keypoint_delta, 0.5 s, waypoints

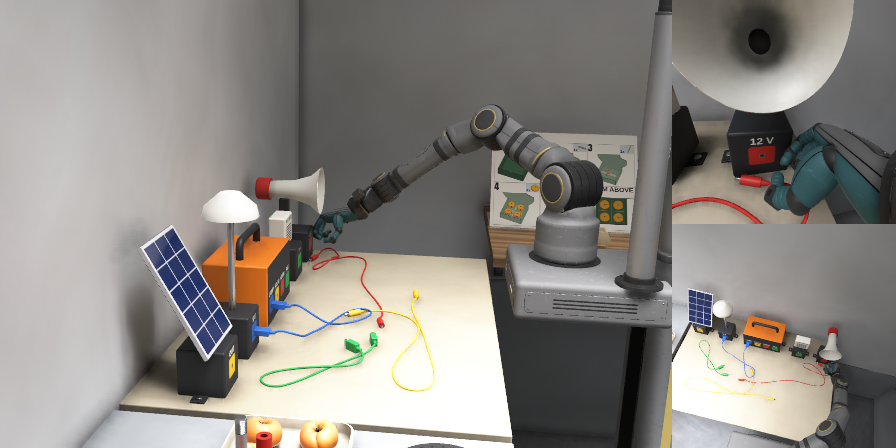R -32 541 1929, -41 78 -47, -76 -1 65, 5, tips 14 24 91, 16 46 88, 5 36 62. Base. Camera 579, 0 25 97, 100 -1 0

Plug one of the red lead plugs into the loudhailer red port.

R458503521557499477530500470t500499500i497521506m500500500 B500500500
